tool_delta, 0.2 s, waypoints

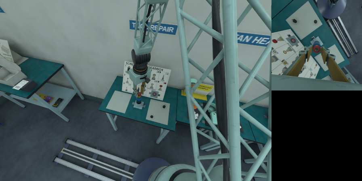R 28 676 497, 0 100 0, -86 0 -52, 43. Camera 864, 0 79 61, 100 0 0

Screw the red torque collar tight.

R500500500500500390499
